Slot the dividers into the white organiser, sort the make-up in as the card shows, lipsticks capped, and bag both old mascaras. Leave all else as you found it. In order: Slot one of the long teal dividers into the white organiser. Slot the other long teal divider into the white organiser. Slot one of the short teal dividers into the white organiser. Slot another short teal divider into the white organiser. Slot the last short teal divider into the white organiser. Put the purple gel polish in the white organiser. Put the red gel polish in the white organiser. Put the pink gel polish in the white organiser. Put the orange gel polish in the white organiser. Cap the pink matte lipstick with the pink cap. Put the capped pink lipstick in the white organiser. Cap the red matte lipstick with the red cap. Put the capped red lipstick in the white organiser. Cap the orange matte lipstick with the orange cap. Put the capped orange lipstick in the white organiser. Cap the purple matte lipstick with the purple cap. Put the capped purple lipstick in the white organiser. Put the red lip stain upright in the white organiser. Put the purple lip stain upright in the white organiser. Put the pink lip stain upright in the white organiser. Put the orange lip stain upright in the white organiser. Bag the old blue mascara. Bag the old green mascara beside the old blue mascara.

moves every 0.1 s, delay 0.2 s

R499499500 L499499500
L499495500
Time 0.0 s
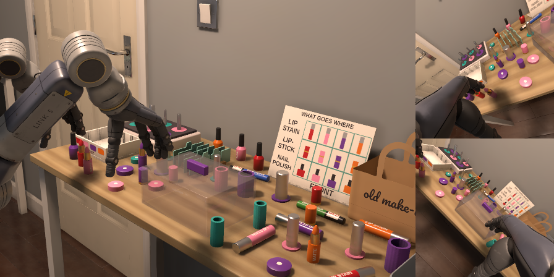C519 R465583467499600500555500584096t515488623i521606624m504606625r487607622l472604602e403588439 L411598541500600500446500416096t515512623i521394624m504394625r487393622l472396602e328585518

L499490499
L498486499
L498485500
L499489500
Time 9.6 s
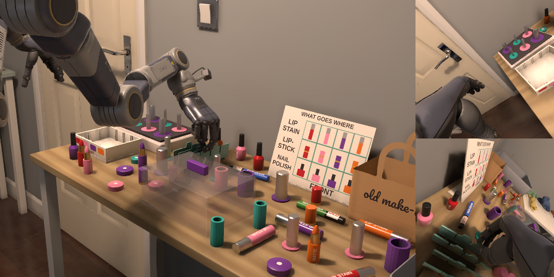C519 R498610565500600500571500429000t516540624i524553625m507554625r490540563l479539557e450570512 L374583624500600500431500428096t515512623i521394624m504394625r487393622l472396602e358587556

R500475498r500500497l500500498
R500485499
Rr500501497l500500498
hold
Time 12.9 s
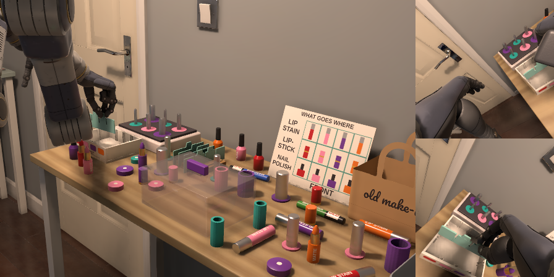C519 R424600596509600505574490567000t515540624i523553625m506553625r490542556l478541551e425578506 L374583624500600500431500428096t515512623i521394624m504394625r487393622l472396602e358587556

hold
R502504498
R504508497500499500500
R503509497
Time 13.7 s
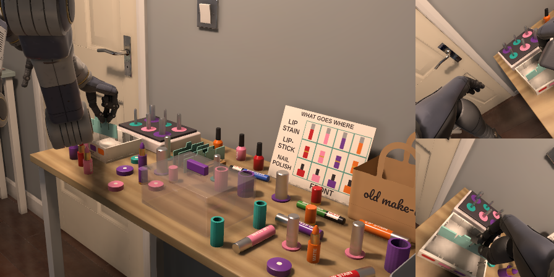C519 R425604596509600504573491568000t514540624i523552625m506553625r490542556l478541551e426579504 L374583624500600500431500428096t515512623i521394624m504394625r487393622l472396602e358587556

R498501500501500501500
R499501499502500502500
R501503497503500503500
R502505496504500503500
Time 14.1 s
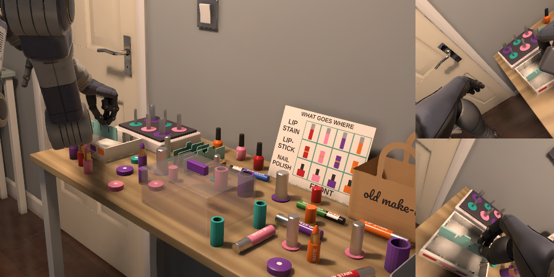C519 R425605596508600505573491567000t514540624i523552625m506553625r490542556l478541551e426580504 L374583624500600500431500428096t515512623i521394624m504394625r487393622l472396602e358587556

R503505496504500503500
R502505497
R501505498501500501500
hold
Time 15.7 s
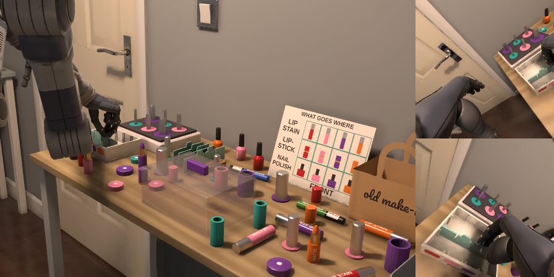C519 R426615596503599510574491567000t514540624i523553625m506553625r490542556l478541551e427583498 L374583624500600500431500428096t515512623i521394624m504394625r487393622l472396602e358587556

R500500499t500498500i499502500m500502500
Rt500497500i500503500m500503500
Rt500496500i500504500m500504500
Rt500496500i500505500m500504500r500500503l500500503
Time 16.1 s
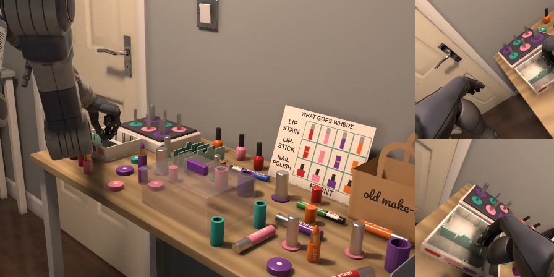C519 R426616595503599510574491567003t515537624i523555626m506556625r490542556l478541551e427583498 L374583624500600500431500428096t515512623i521394624m504394625r487393622l472396602e358587556

Ri500504500m500503500r500499504l500499503
Rr500498507l501498506
Ri501501500r500499504
Rm501501500r500500504l500500503
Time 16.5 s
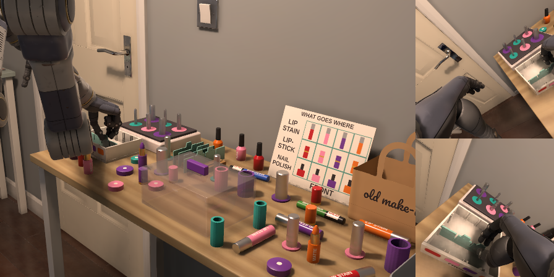C519 R426616595503599510574491567011t514534624i523559626m506559625r490542559l478541554e427583498 L374583624500600500431500428096t515512623i521394624m504394625r487393622l472396602e358587556

Rr500500502l500500502
Rr500499503l500500502
R501496498r500500502
R502486498500501500500r500500502
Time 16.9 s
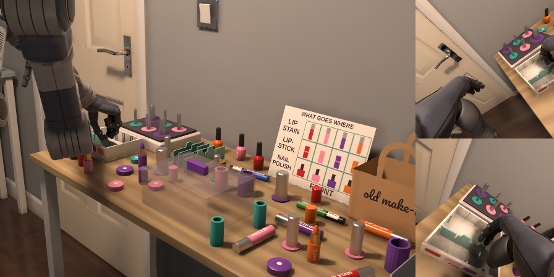C519 R426616596503599510574491567012t515534624i524560626m507560625r490541564l478539558e427583498 L374583624500600500431500428096t515512623i521394624m504394625r487393622l472396602e358587556

R506476496500504500500
R516468493500510501500
R524467489499515501500
R528474487499518501500
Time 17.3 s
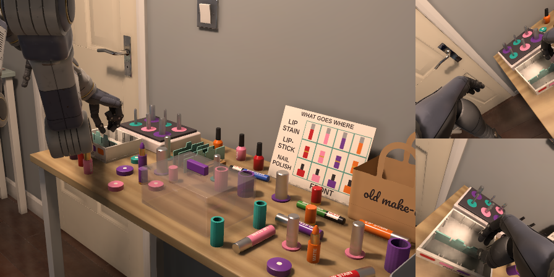C519 R431605594503599510581492559012t515534624i524560626m507560625r490541566l478539559e427582500 L374583624500600500431500428096t515512623i521394624m504394625r487393622l472396602e358587556

R530483487499519501500
R530489487499519501500
R530492487499520501500
R530495487499520501500
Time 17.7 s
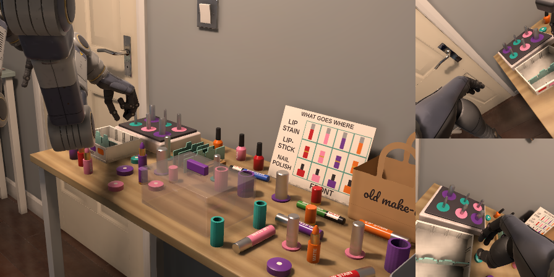C519 R442598589504600508593494537012t515534624i524560626m507560625r490541566l478539559e428580503 L374583624500600500431500428096t515512623i521394624m504394625r487393622l472396602e358587556

R531497487499519501500
R530498487499519501500
R530499487500519501500
R530499487500519501500
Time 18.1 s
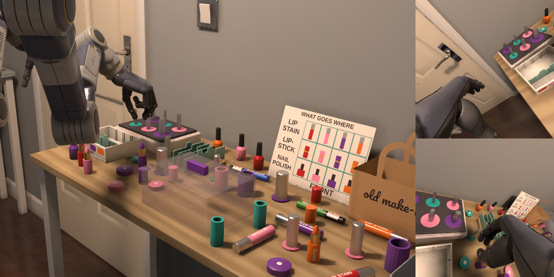C519 R457597583504600505600496504012t515534624i524560626m507560625r490541566l478539559e429578507 L374583624500600500431500428096t515512623i521394624m504394625r487393622l472396602e358587556

R530500486499519501500
R531499487499519501500
R530500487499519501500
R530501487499519501500
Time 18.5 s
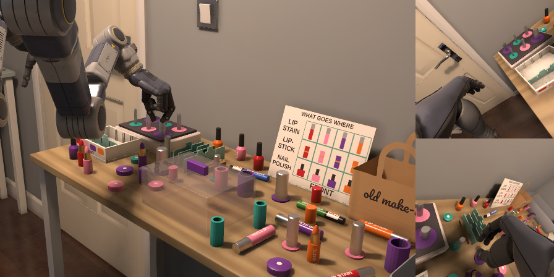C519 R469597578503600503598497479012t515534624i524560626m507560625r490541566l478539559e432575510 L374583624500600500431500428096t515512623i521394624m504394625r487393622l472396602e358587556

R530502487499519501500
R530503487500520502500
R530505486500519501500
R530508487499518501500
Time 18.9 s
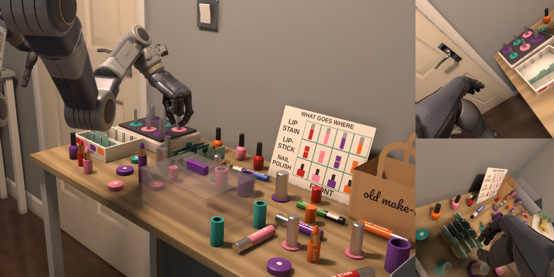C519 R482598573501600501587499451012t515534624i524560626m507560625r490541566l478539559e436572515 L374583624500600500431500428096t515512623i521394624m504394625r487393622l472396602e358587556

R526511488499517501500
R519513491500512501500
R511513494500507500500
R505508497
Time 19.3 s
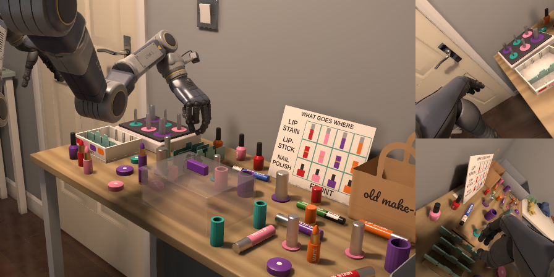C519 R494603569500600500573500431012t515534624i524560626m507560625r490541566l478539559e441568518 L374583624500600500431500428096t515512623i521394624m504394625r487393622l472396602e358587556

R501502498
R499499499500500500500
R499499499
hold
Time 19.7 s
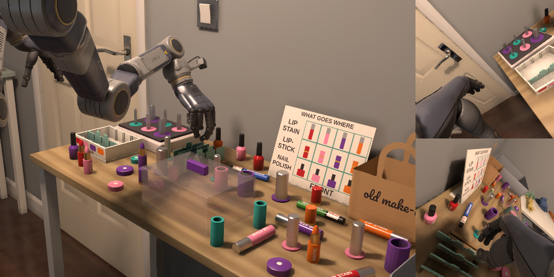C519 R495605568500600500571500429012t515534624i524560626m507560625r490541566l478539559e442567518 L374583624500600500431500428096t515512623i521394624m504394625r487393622l472396602e358587556

R500503498
R500514499
R500523499
R500524499
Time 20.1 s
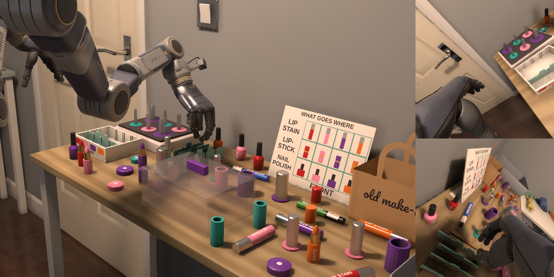C519 R495608568500600499571500429012t515534624i524560626m507560625r490541566l478539559e442568518 L374583624500600500431500428096t515512623i521394624m504394625r487393622l472396602e358587556

R500519499t500505500i500494500m500495500
R499510500
R498503500i500493499m500495500
R498500500t500504500i500494499m500495500
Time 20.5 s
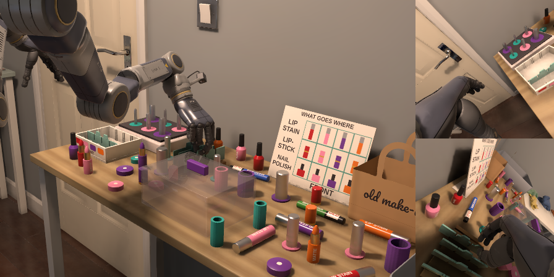C519 R495616569500600499571500429003t515537624i524555626m507556625r490541566l478539559e442568517 L374583624500600500431500428096t515512623i521394624m504394625r487393622l472396602e358587556

R499499499m500495500
R500496499t501504498i499498499m499498499r500500499
R500493499t502511496i498496498m499497498r500500497l501500498
R500489499t502518493i497493497m499495496
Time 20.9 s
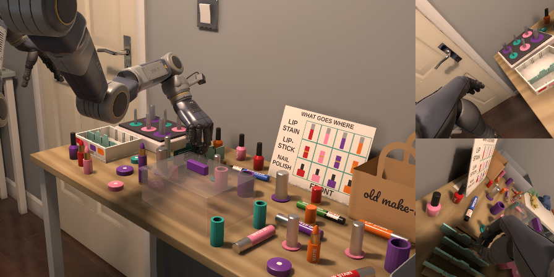C519 R494616569500600499571500429000t515538625i525553626m507553626r490541566l478539559e441568517 L374583624500600500431500428096t515512623i521394624m504394625r487393622l472396602e358587556

R500484499t502516494i498492497r500500497l501501497
R500477498t502516494i498491496m500493496r500500497
R500472498t502515494r500500497l500500498
R500472499r500500497l500500498
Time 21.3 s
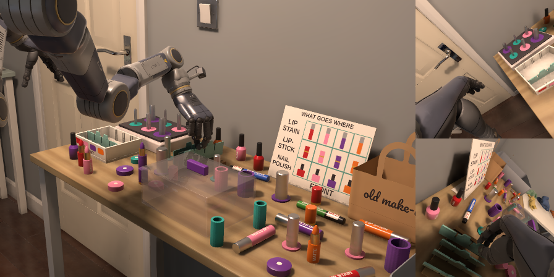C519 R494609569500600500571500429000t515540624i524553625m506554625r490541563l479540556e442568518 L374583624500600500431500428096t515512623i521394624m504394625r487393622l472396602e358587556

R500477499i498492497r500500497l500500498
R500488498
R500496498r500501497l500501498
hold
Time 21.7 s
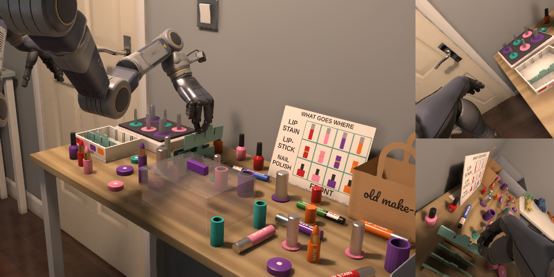C519 R494600569500600500571500429000t515540624i524553625m507554625r490540559l479540554e442566519 L374583624500600500431500428096t515512623i521394624m504394625r487393622l472396602e358587556

hold
R497489500500498500500r500501498l500501498
R493479503500495500500
R484475507500490499500
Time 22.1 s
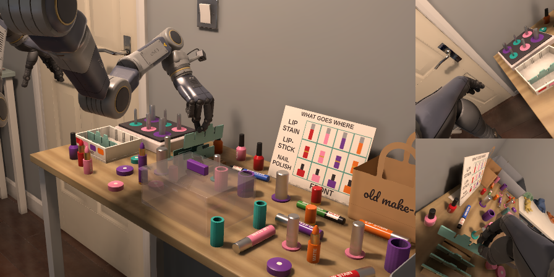C519 R494598569500600499572500430000t515540624i524553625m507554625r490541557l478541552e442566519 L374583624500600500431500428096t515512623i521394624m504394625r487393622l472396602e358587556

R477478511500485499500
R473483513500482499500
R473488514499481499500
R473493514499481499500
